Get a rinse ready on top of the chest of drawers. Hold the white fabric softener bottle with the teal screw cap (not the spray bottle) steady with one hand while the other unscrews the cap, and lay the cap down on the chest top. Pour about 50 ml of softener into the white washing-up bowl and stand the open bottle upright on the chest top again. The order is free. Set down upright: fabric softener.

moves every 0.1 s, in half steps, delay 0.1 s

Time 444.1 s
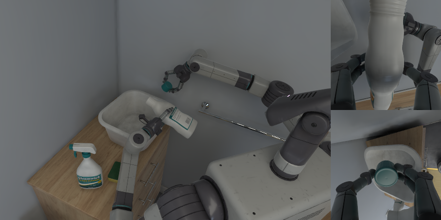C540 R523674516447583516569554451039t500471645i512525646m488529646e635633453 L523680463557498582527406479059t500533645i512457647m488457646e486710326

L502494496498500497500
hold
L503494498499500494500
L503494498
L503494498499500494500
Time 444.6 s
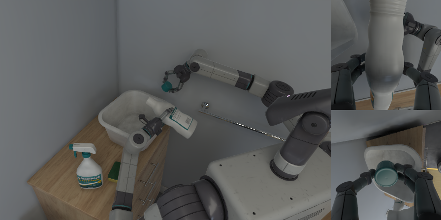C540 R523674516447583516569554451039t500471645i512525646m488529646e635633453 L523680463557498582527406480059t500533645i512457647m488457646e486710326

L502494496499500494500
L502494496499500494500
L503496498499500494500
L503496498499500494500
L503496498499500494500
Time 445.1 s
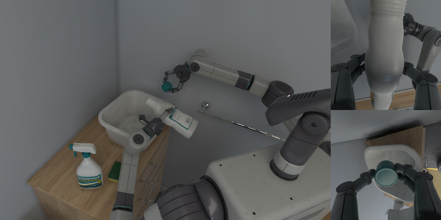C540 R523674516447583516569554451039t500471645i512525646m488529646e635633453 L523680463557497582524405480059t500533645i512457647m488457646e487711325

hold
hold
L502494496500500496500
hold
hold
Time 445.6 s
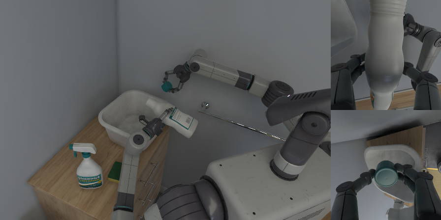C540 R523674516447583516569554451039t500471645i512525646m488529646e635633453 L523681463557497582523405481059t500533645i512457647m488457646e487711325

L502494499498500497500
hold
hold
hold
L502492496
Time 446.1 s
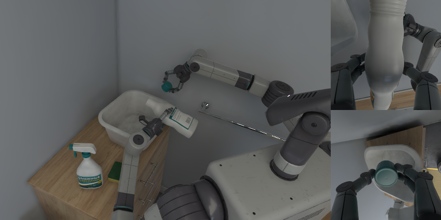C540 R523674516447583516569554451039t500471645i512525646m488529646e635633453 L523681463557497582522404481059t500533645i512457647m488457646e487711325

hold
hold
hold
hold
hold
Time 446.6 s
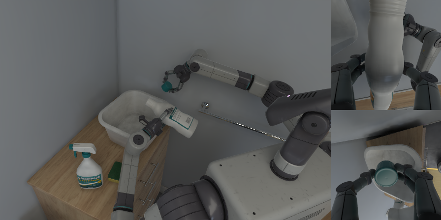C540 R523674516447583516569554451039t500471645i512525646m488529646e635633453 L523681463557497582522404481059t500533645i512457647m488457646e487711325

L503494498500500496500
hold
L503496498499500494500
hold
hold
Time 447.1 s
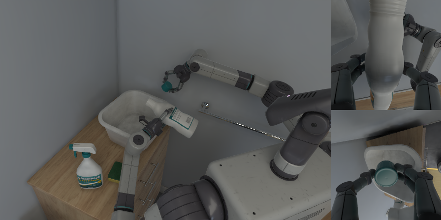C540 R523674516447583516569554451039t500471645i512525646m488529646e635633453 L523681463557497582521404481059t500533645i512457647m488457646e487711325

L501492497500500496500
hold
hold
hold
hold
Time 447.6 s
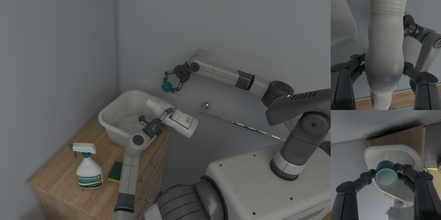C540 R523674516447583516569554451039t500471645i512525646m488529646e635633453 L523681463557496582520404481059t500533645i512457647m488457646e488712325

hold
Rt500527491m500475492
hold
hold
L503494498
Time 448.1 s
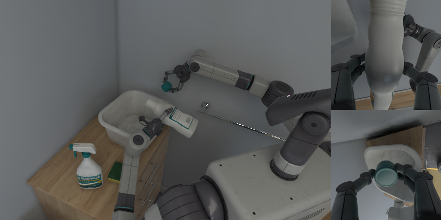C540 R523674516447583516569554451039t500471645i512525646m488529646e635633453 L523681463557496582520404481059t500533645i512457647m488457646e488712325

L503496498500500496500
L503496498499500494500
hold
hold
L501494497500500496500
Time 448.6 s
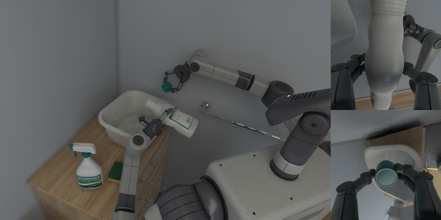C540 R523674516447583516569554451039t500471645i512525646m488529646e635633453 L523681463557496582519403482059t500533644i512457647m488457646e488712325

hold
hold
L503492498498500497500
hold
hold
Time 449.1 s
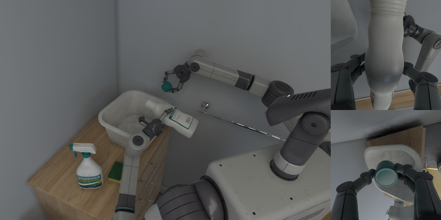C540 R523674516447583516569554451039t500471645i512525646m488529646e635633453 L523681463557495582518403482059t500533644i512457647m488457646e489712325

hold
hold
hold
hold
hold
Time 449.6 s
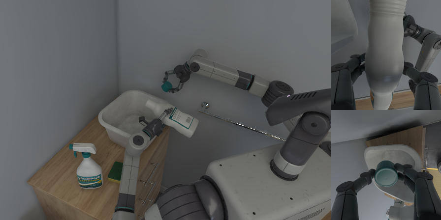C540 R523674516447583516569554451039t500471645i512525646m488529646e635633453 L523681463557496582518403482059t500533644i512457647m488457646e488712325

hold
L502494496500500496500
L502494496499500494500
hold
L502494499
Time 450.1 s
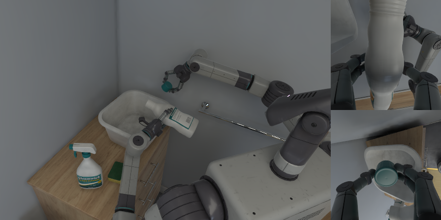C540 R523674516447583516569554451039t500471645i512525646m488529646e635633453 L523681463557495582517403483059t500533644i512457647m488457646e489712325

L502496499500500496500
hold
hold
hold
hold
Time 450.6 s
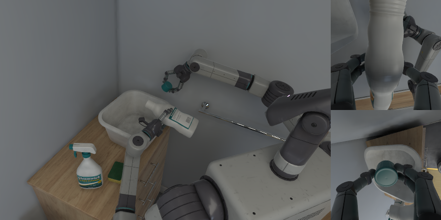C540 R523674516447583516569554451039t500471645i512525646m488529646e635633453 L523682463557495582516403483059t500533644i512457647m488457646e489712325

hold
hold
hold
hold
L502492496500500496500
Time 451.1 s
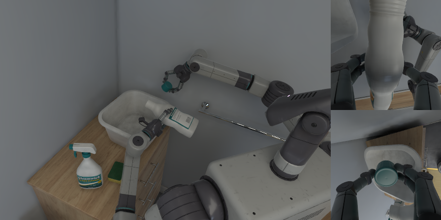C540 R523674516447583516569554451039t500471645i512525646m488529646e635633453 L523682463557495582516403483059t500533644i512457647m488457646e489712325

hold
L503494498499500494500
hold
hold
L502494496500500496500
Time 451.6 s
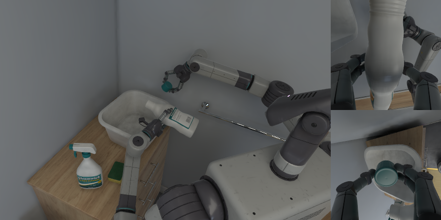C540 R523674516447583516569554451039t500471645i512525646m488529646e635633453 L523682463557494582514402483059t500533644i512457647m488457646e490712325

hold
L502494496498500497500
hold
L502494499
hold
